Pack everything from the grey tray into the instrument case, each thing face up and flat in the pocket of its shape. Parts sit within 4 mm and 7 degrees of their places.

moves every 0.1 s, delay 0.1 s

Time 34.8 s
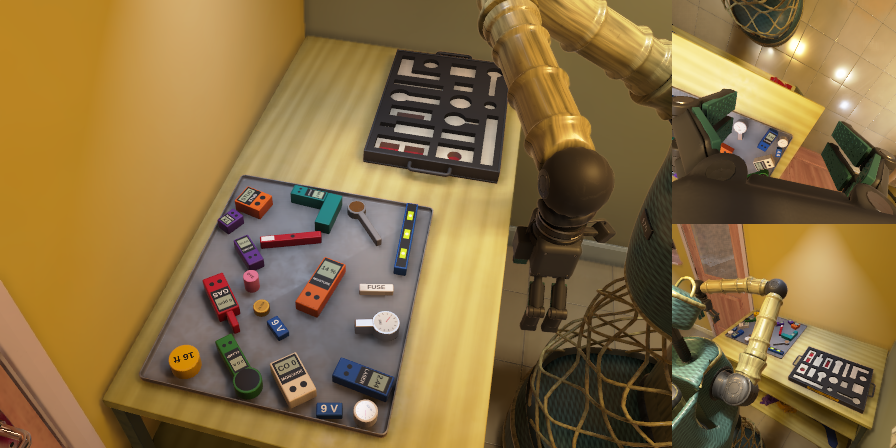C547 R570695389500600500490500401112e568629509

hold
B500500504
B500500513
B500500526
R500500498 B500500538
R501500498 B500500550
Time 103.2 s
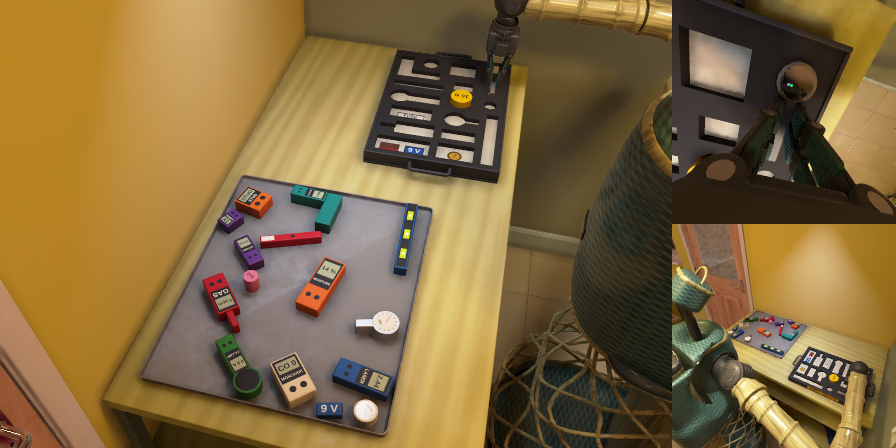C547 R608762628500600499597500476013e725711603

hold
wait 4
R500499499500500500510
R500499499500500500506
hold
hold
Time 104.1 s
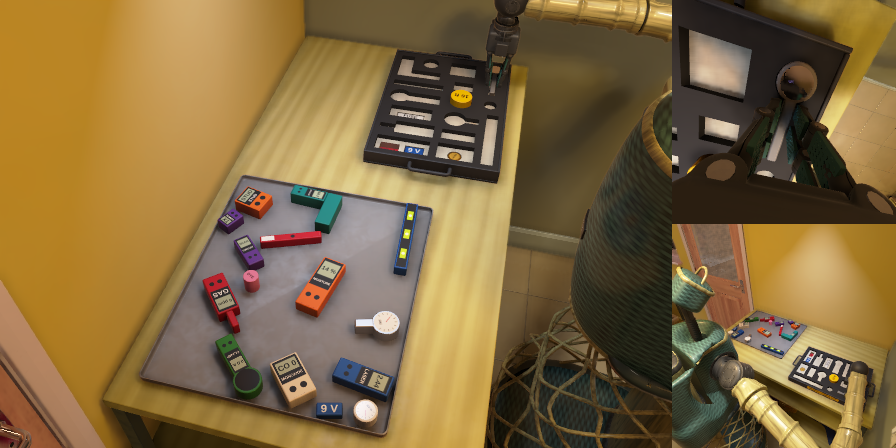C547 R608762628500600499597500476023e725711603

R499498499
R500493499
R498486497
R490478489500499500500
R480474478500498499516
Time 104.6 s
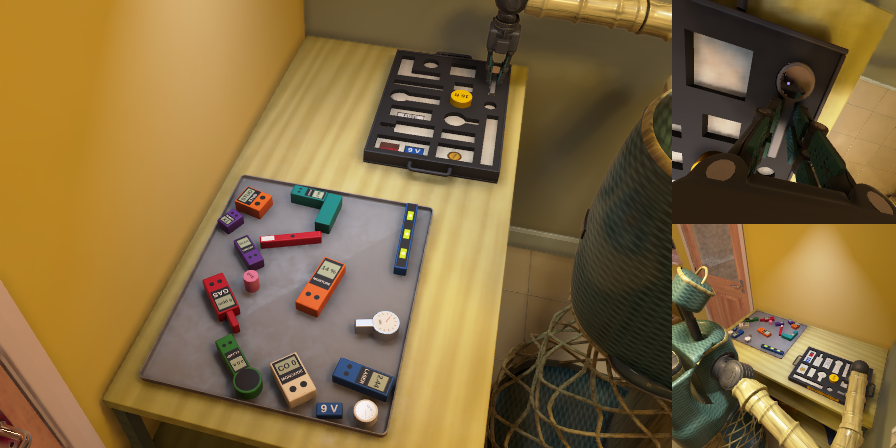C547 R608759628499600499597500476020e725711603

R471479468500494499500
R464485461500490500500
R461491458500487500500
R460495457500484500500
R460498457500483500500
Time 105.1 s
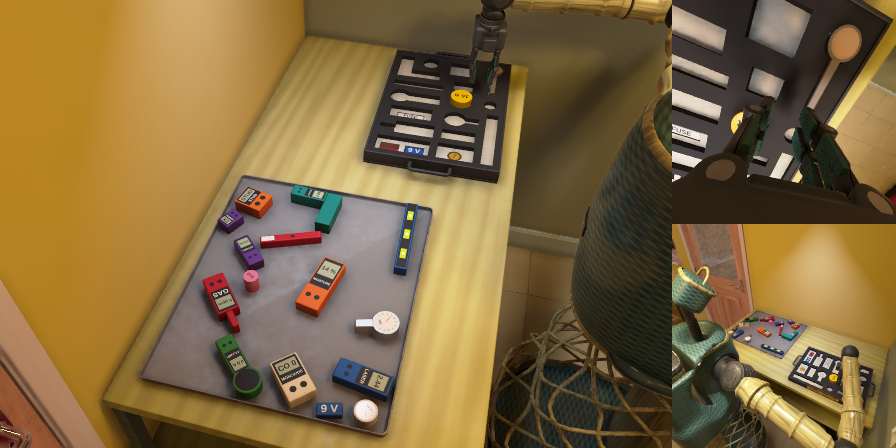C547 R592750612500600499599500489036e711699610

R461499458500483500500
R461500459500482501500
R461501460499482501500
R462501461499482501500
R463502462499482501500
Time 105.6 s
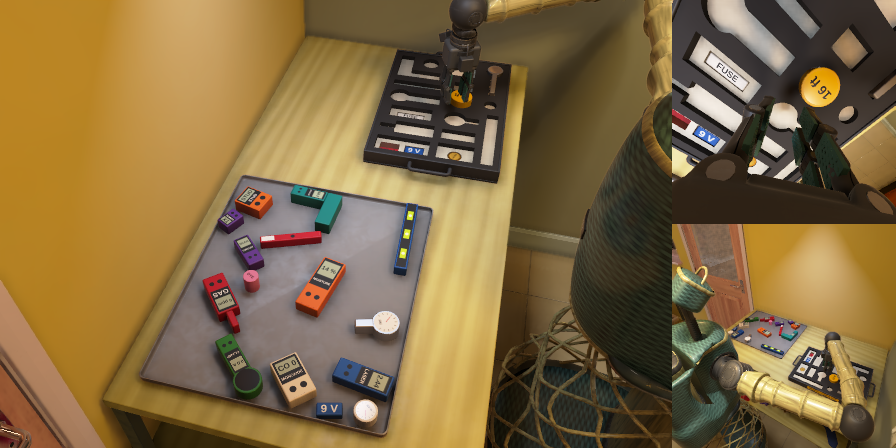C547 R571749588501600500598499522036e687681617

R463502462499483500500e446477501
R461500459499483500500
R460500458499482501500
R461499459499482501500
R462500460499483501500
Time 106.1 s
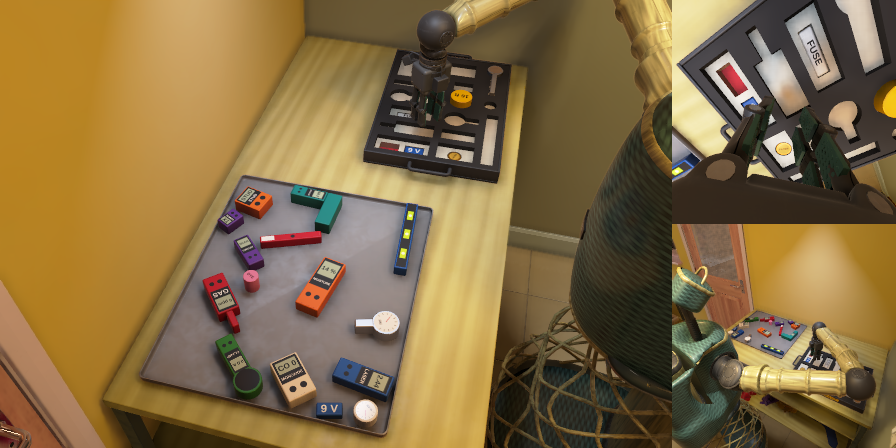C547 R551750567501600500585499552036e657667616

R461500460500483501500e444487488
R460500459500482501500
R461500459500482500500
R461500459499483500500
R461500459499483501500
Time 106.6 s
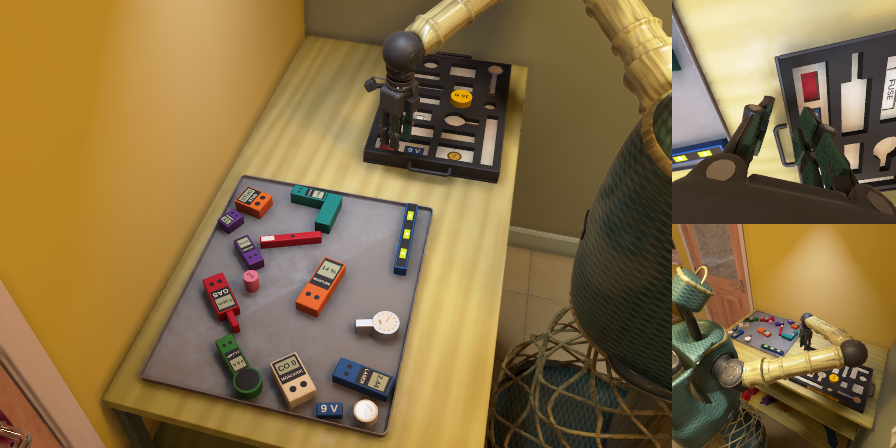C547 R530750545501600500564499577036e626659609

R461499460500483501500e451497478
R461499460500483501500e451501476
R461500459499482501500
R462500459499482501500
R462500460500483501500
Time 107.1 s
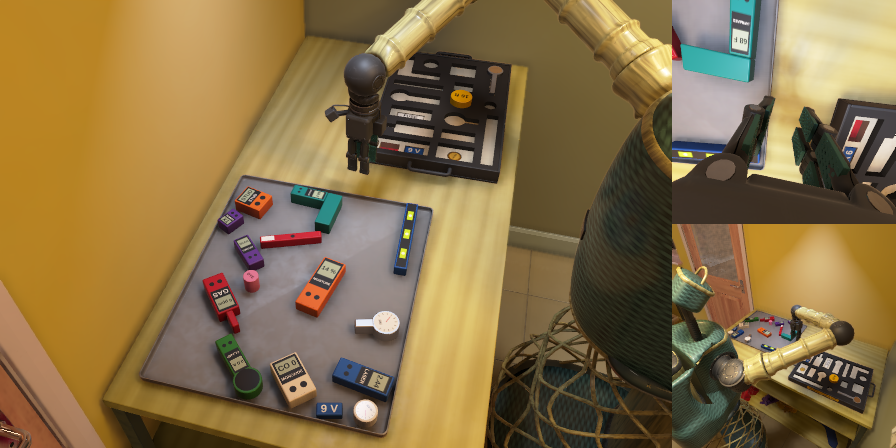C547 R509750523501600500536500593036e599657595

R461500460500483501500
R461500460500483501500
R461501460500483501500e460509467
R462503460500483501500e462512467
R463505462500485501500
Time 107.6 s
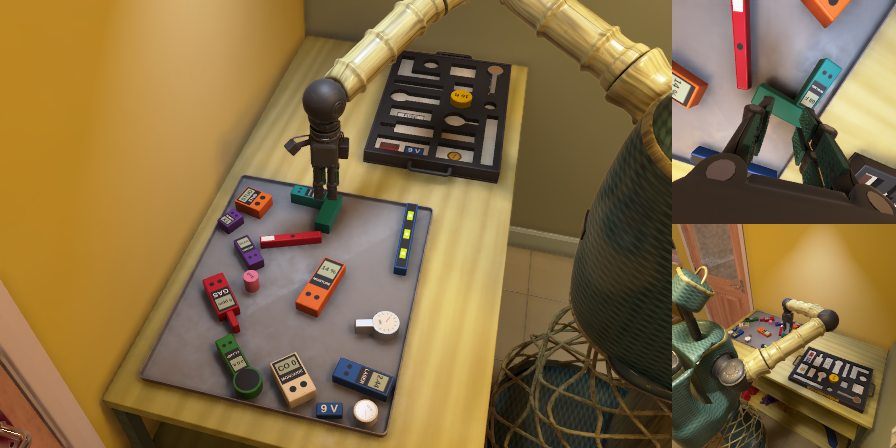C547 R489750502501600500505500600036e575659578

R467508466500489501500
R472511471500493501500
R479514479
R485515486
R493513494
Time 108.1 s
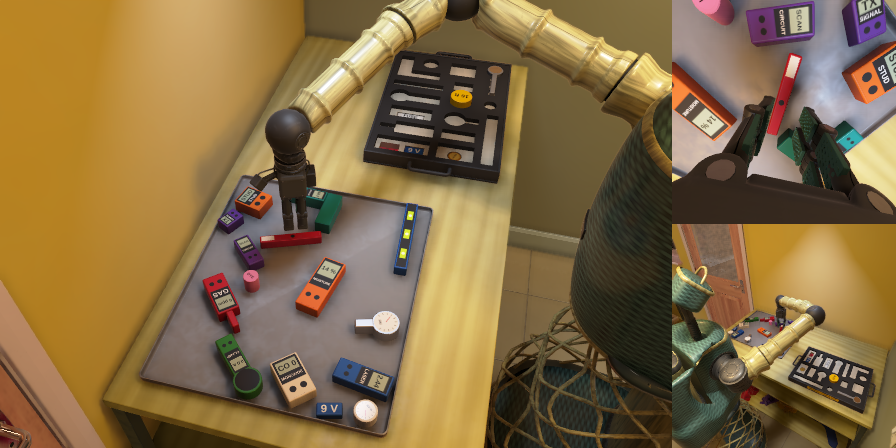C547 R473755484501600500487500599036e559665561

R498508499
R500504501
hold
hold
hold
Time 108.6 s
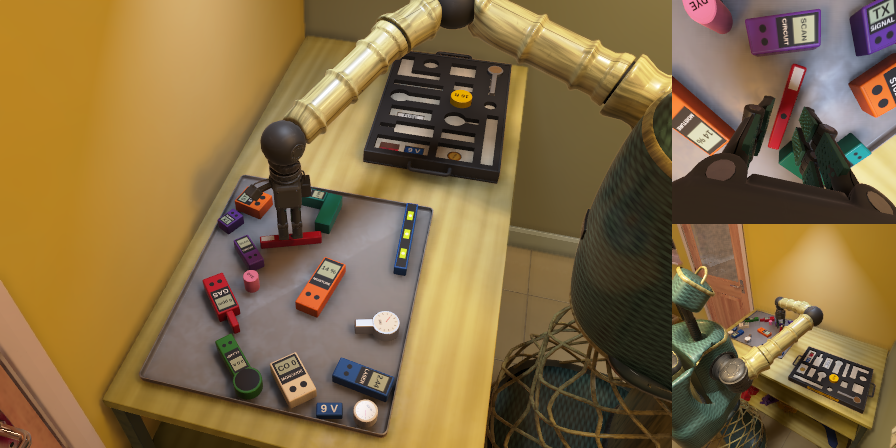C547 R471759483500600500487500599036e557668559

hold
hold
hold
R501500501
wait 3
R500503500
R499507500
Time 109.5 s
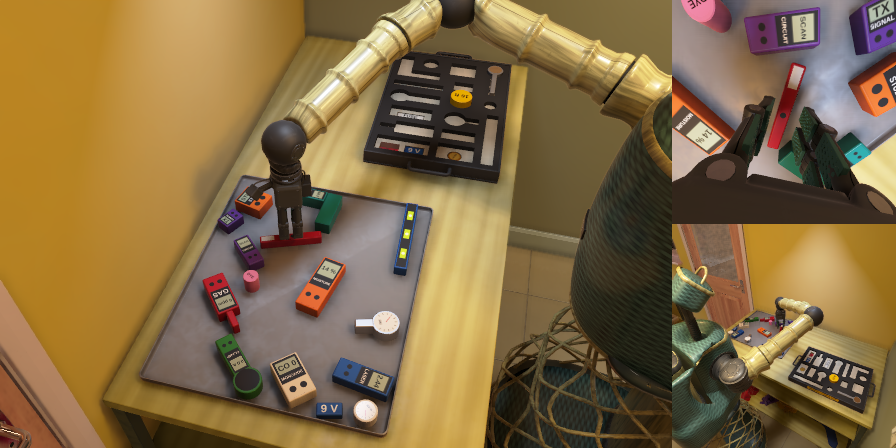C547 R471759483500600500487500599036e558668559

R499512499
R500514499
R500513500
R500510500
R500506500
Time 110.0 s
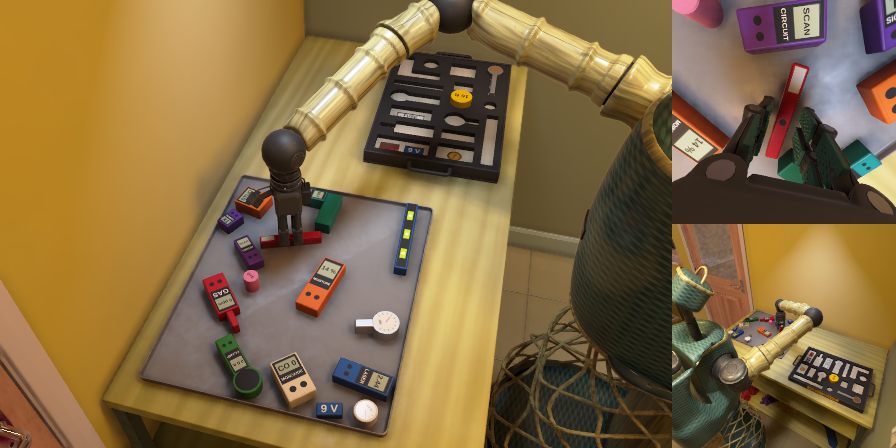C547 R471765483500600500487500599036e557671559

R500503499
hold
R500500500500500500481
hold
hold
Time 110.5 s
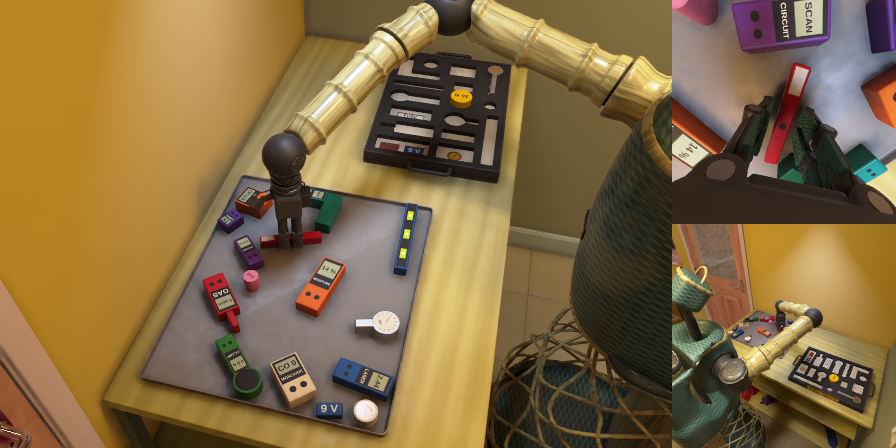C547 R471767483500600500487500599032e556672559

hold
R500499499
R500493499500500500495
R501485500
R503472504
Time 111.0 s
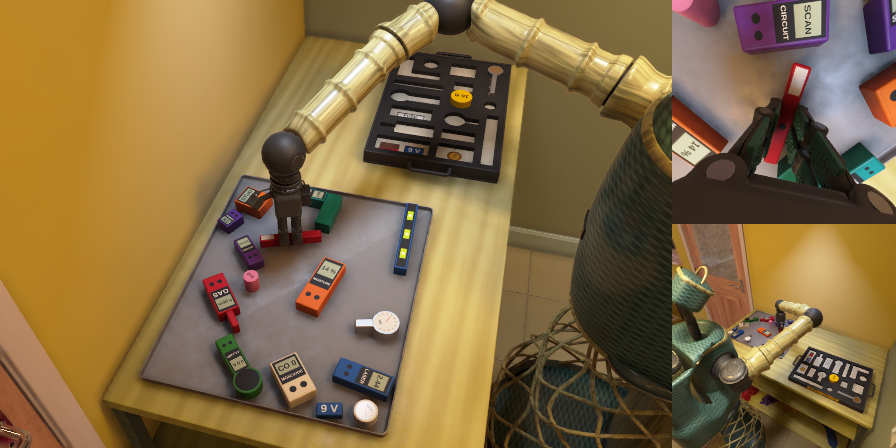C547 R471765483500600500487500599019e556671559

R507462511
R514463523
R521470535500501499500
R525480543500503499500e533490536
R527487545500504499500e535495537
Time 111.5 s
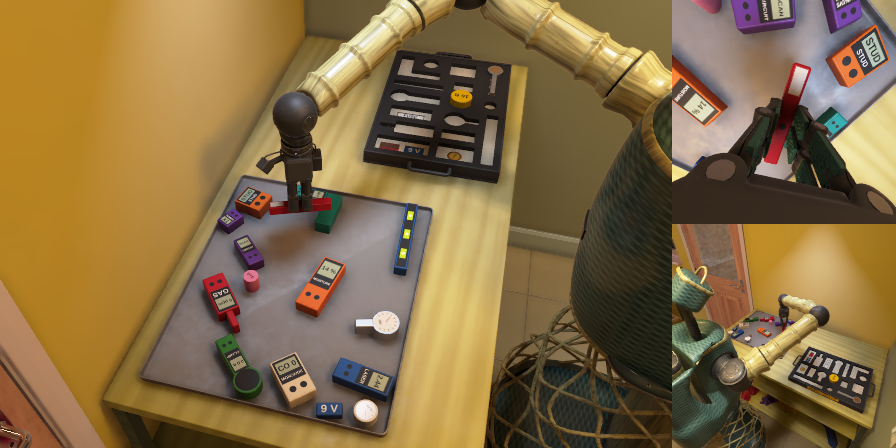C547 R478748495500600500488500599019e565661567

R528493546500504499500
R528495547500504500500
R528498548500504500500
R528500548500504499500
R528500546500504499500
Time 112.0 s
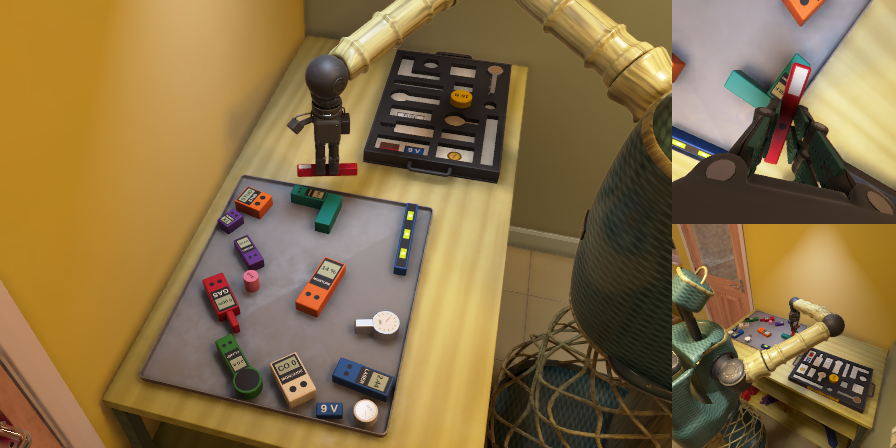C547 R492745520500600499496501600019e586659587

R528500546501504499500
R528499547501504500500e542505527
R528499547500504500500
R528501547500504499500
R528500546500504499500
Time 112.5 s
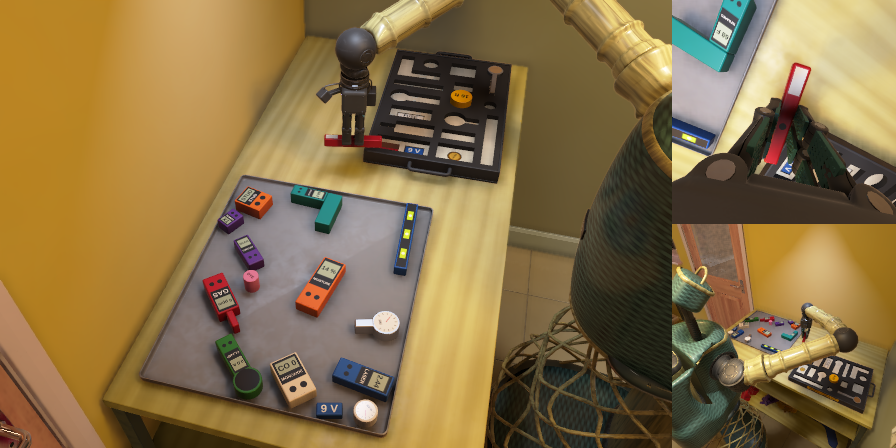C547 R508745546500600499503501600019e608661602

R527499545500504500500
R528499546501504500500
R528500547501504499500e541510515
R527500546500504499500e542512514
R527499546500504500500e542512512
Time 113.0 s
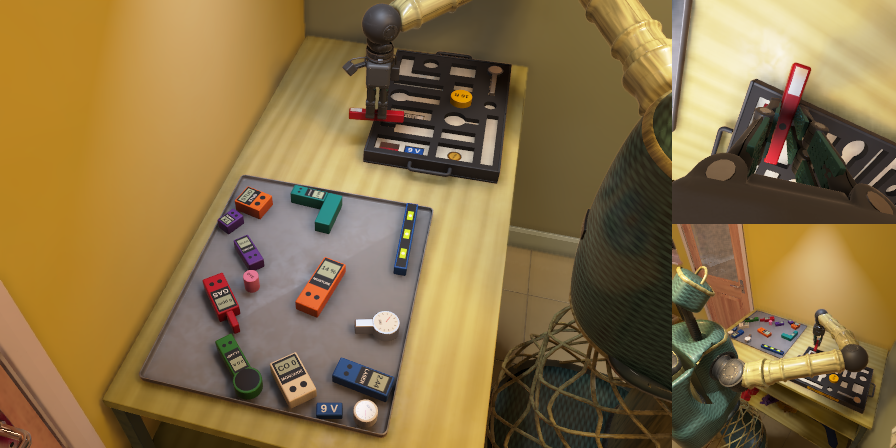C547 R523745571500600499511501599019e631664612

R528499546501504500500
R528499546501504500500
R528500546501504499500
R528501546500504499500
R527501546500504500500
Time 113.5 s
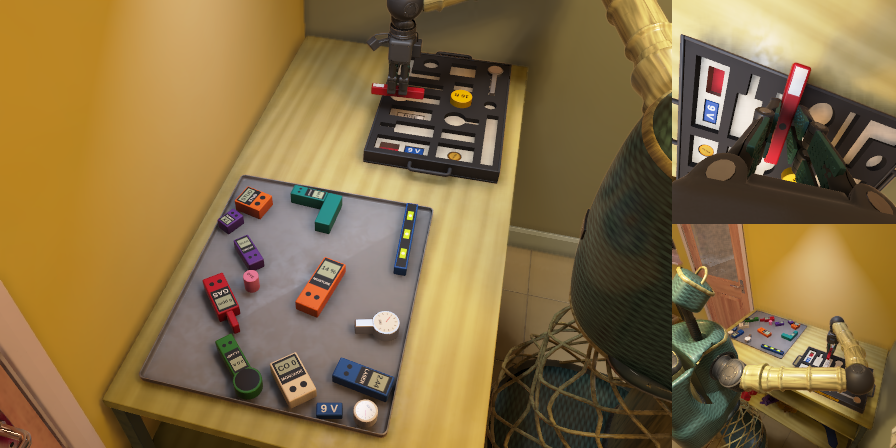C547 R538746596500600499518501598019e653670617

R527504546501503500500
R527507544501503500500
R523510538
R519513531
R513516521
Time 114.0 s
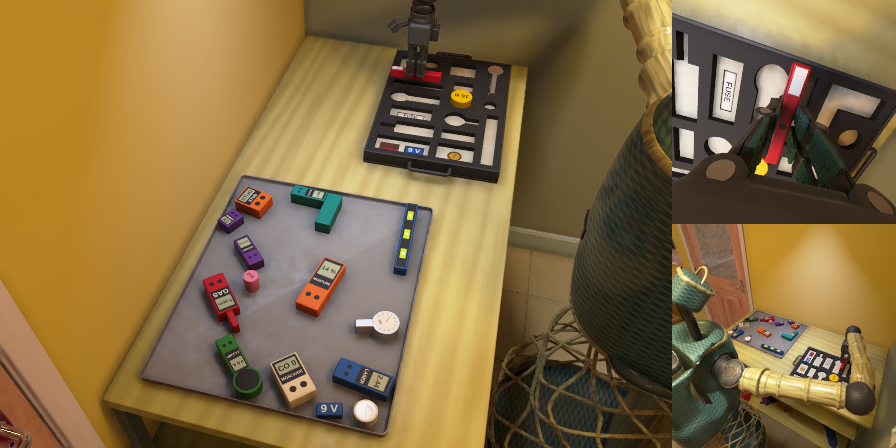C547 R551750620500600499523501597019e670676618

R507517512
R502514505
R501509501e498507501
R500504499500501500500e499506501
Re500501500
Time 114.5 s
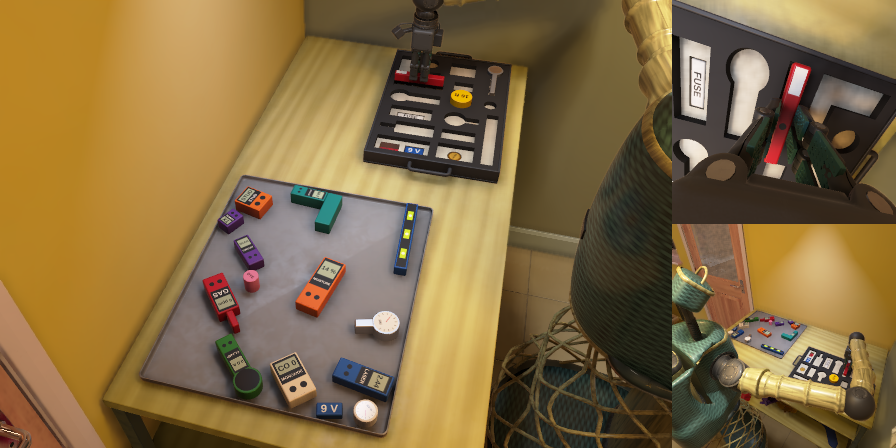C547 R554757625500600500523500597019e673680618

R500499499500500500500
hold
hold
R499501498
R498503497501500499500
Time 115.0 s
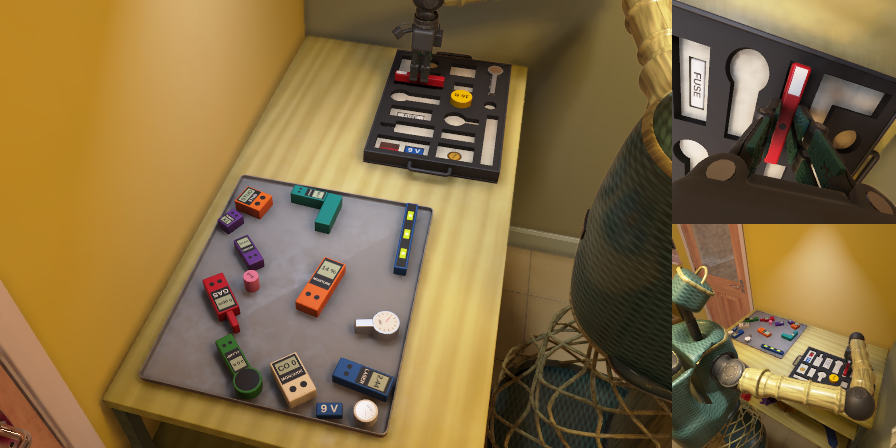C547 R554757625500600499523501597019e673680618

R499504497
R500504498
R500504500
R500504500
R499505499
